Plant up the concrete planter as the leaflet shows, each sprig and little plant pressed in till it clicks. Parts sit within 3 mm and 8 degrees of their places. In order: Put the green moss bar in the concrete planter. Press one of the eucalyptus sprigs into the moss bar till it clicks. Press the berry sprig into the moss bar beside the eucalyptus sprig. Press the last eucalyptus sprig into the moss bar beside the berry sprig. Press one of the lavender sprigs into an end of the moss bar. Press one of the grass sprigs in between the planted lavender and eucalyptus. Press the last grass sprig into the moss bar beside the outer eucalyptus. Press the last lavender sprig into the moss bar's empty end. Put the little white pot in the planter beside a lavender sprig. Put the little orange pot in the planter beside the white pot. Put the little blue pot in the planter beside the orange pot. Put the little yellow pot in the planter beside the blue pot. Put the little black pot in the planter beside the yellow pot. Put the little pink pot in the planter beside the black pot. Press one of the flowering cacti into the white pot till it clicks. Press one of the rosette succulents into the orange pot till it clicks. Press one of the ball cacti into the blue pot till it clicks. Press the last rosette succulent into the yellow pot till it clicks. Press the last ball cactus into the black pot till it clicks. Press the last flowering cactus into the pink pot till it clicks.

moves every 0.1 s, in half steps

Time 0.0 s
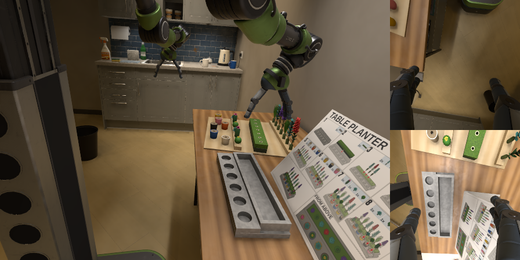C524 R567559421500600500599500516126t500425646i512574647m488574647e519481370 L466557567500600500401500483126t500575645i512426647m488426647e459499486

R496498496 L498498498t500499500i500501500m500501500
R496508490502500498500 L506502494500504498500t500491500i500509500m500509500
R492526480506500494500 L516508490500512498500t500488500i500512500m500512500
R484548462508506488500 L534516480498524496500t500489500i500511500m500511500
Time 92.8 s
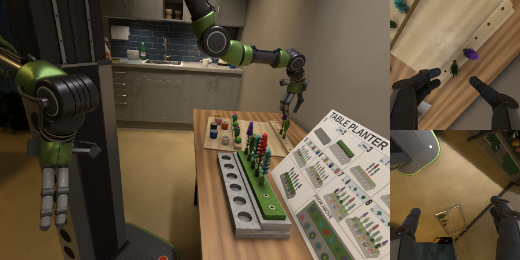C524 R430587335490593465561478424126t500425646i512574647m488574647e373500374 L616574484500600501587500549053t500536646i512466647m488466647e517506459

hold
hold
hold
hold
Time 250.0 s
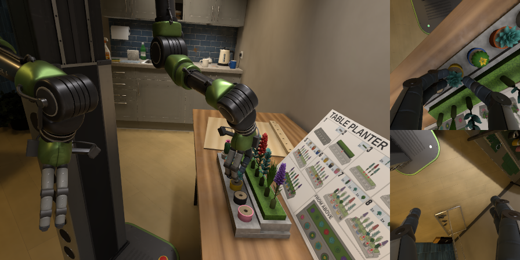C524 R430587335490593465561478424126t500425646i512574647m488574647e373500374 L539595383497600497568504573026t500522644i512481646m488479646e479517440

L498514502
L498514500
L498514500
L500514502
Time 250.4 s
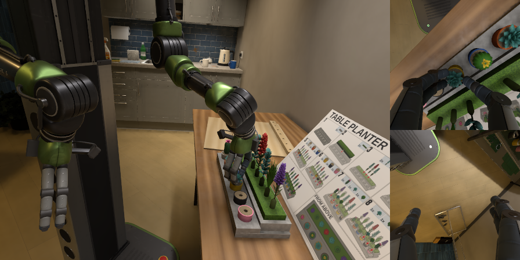C524 R430587335490593465561478424126t500425646i512574647m488574647e373500374 L538597383497600497568504573026t500522644i512481646m488479646e480517439

L500514502
L500516502
L500520502
L500524502
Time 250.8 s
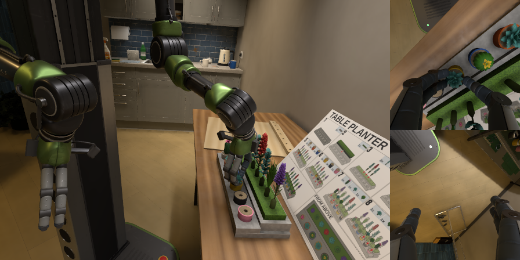C524 R430587335491593465561478424126t500425646i512574647m488574647e373500374 L539598383498600497568504573025t500523644i512481646m488479645e480517439

L502500500t500479492m500517495
L500500502
hold
hold
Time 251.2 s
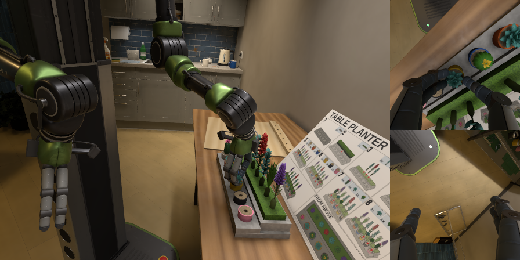C524 R430587335491593465561478424126t500425646i512574647m488574647e373501374 L539598383498600497568504573026t500522644i512481646m488479646e480517439

hold
hold
hold
Lt500480493i500515495
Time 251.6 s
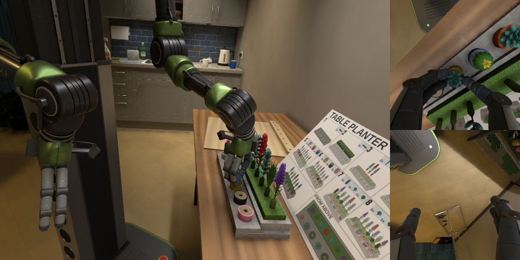C524 R430587335491593465561478424126t500425646i512574647m488574647e373500374 L539598383498600497568504573026t500522644i512481646m488479646e480517439

L500500502t500490497i500507498m500509498
Lt500501500i500500501m500500501
L500498502t500502500i500499500m500499500
L500496502t500503500i500498500m500497500
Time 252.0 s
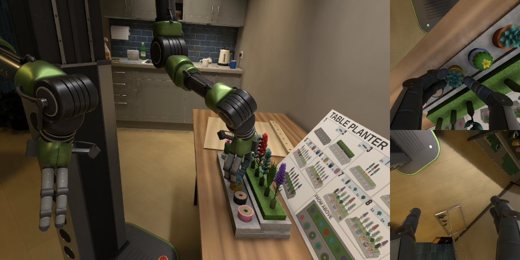C524 R430587335490593465561478424126t500425646i512574647m488574647e373500374 L539598383498600497568504573030t500525644i512479647m488477646e480517439

L500486502t500503500i500496499m500496499
L498474504t500509501i500488500m500490500
L496460514500502500500t500509501i500488500m500490500
L492450532500504500500
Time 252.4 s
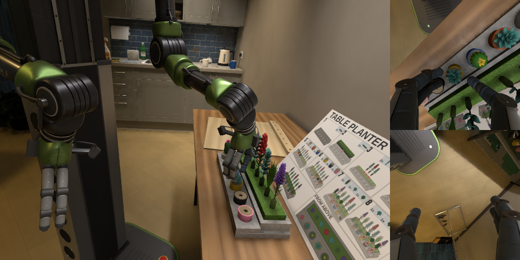C524 R430587335490593465561478424126t500425646i512574647m488574647e373500374 L539594384498600497569504573045t500532645i512470646m488469646e479517441

L486442562502506500500
L480436590502508498500
L476436612502508498500
L474438624502508498500
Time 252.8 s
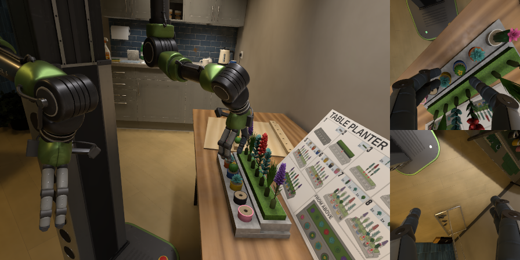C524 R430587335490593466561478424126t500425646i512574647m488574647e373500374 L536583398498600498572503570052t500535645i512466646m488466646e471518452

L475444630
L481450634
L491460638502496498500
L503470640502492498500
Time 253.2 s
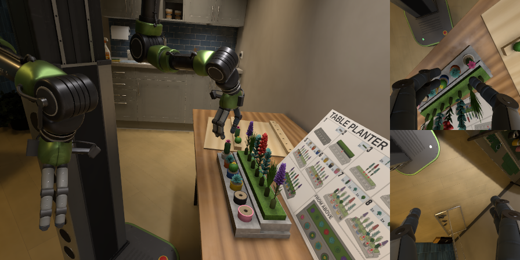C524 R430587335491593465561478424126t500425646i512574647m488574647e373500374 L533576420499600498572502569052t500535645i512466646m488466646e457516464

L521484638502488498500
L537498636504486498500
L554516628504488498500
L568530620504492498500
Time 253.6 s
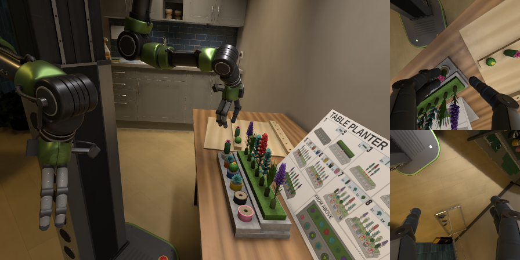C524 R430587335491593465561478424126t500425646i512574647m488574647e373500374 L539576442499600499567502574052t500535645i512466646m488466646e447514461

L578544612
L582556606
L576570596502502498500
L566580584502504498500
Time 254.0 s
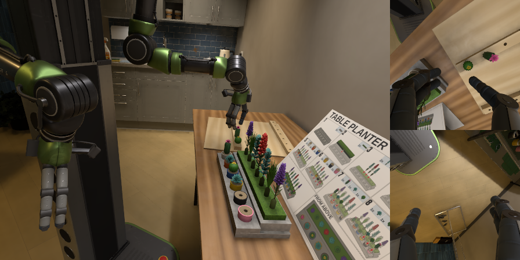C524 R430587335491593465561478424126t500425646i512574647m488574647e373500374 L551585459499600499567501574052t500535645i512466646m488466646e454516452

L546580558502504498500
L528570536
L514546516
hold
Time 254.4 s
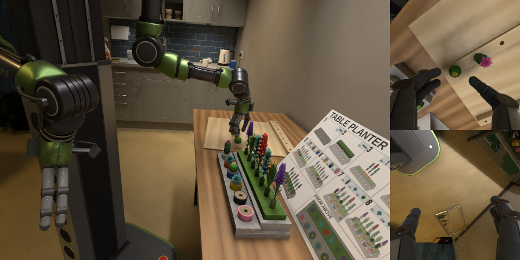C524 R430587335490593465561478424126t500425646i512574647m488574647e373500374 L556595465499600500568501573052t500535645i512466646m488466646e461517450

hold
L500502500
hold
hold
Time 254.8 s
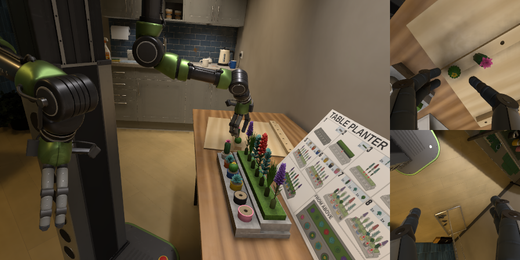C524 R430587335490593465561478424126t500425646i512574647m488574647e373500374 L556596465500600500568500573052t500535645i512466646m488466646e461517450

L500520498t500495500i500505500m500504500
L500540498500502500500
L500552498m500505500
L500550500t500496500i500505500m500504500
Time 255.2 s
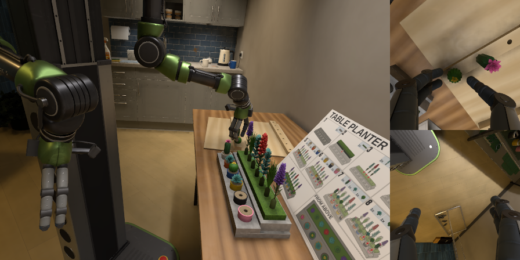C524 R430587335491593465561478424126t500425646i512574647m488574647e373500374 L556602465500600500569500573043t500530645i512470646m488470646e463517450

L500534500t500496500i500505500m500504500
L500518500t500496500m500504500
Lt500496500i500504500m500504500
Lt500496500i500504500m500504500
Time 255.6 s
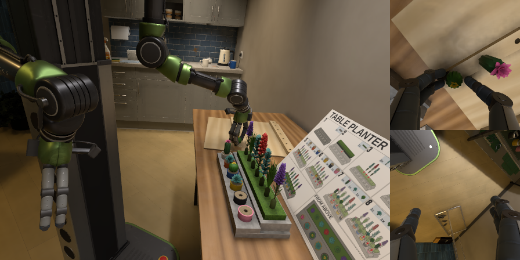C524 R430587335490593465561478424126t500425646i512574647m488574647e373500374 L556605465500600500569500573033t500525645i512476646m488474646e464518450

Lt500496500i500504500m500504500
Lt500496500i500504500m500504500
Lt500496500i500504500m500504500
Lt500496500i500504500m500504500
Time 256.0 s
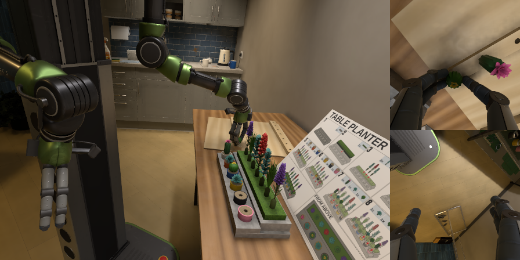C524 R430587335490593465561478424126t500425646i512574647m488574647e373500374 L556605465500600500569500573025t500521645i512480646m488479646e464518450

L500490500t500499500i500504500m500504500
L498476500t500501500i500499500m500504500
L498462500t500496499i500503499m500502500
L498454500t500486495i500510497m500507497
